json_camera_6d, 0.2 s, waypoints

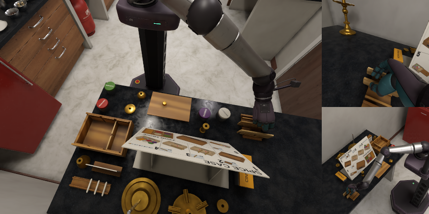R 487 77 669, 42 51 75, -19 86 -48, 18, tips 15 31 124, 23 63 125, 6 63 125, -10 40 66, -21 39 59. Base. Camera 699, 0 -45 -90
{"arm": {"position": [0.487, 0.077, 0.669], "rotation": [0.888, -0.058, -0.456, -0.190, 0.857, -0.480], "gripper": 0.018, "thumb": [0.015, 0.031, 0.124], "index": [0.023, 0.063, 0.125], "middle": [0.006, 0.063, 0.125], "ring": [-0.010, 0.040, 0.066], "little": [-0.021, 0.039, 0.059]}, "base": [0.000, 0.000, 0.000]}

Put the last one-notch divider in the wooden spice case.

{"arm": {"position": [0.488, 0.085, 0.685], "rotation": [0.885, -0.060, -0.461, -0.195, 0.853, -0.485], "gripper": 0.018, "thumb": [0.015, 0.031, 0.124], "index": [0.023, 0.064, 0.125], "middle": [0.006, 0.063, 0.125], "ring": [-0.010, 0.040, 0.066], "little": [-0.022, 0.039, 0.059]}, "base": [0.000, 0.000, 0.000]}
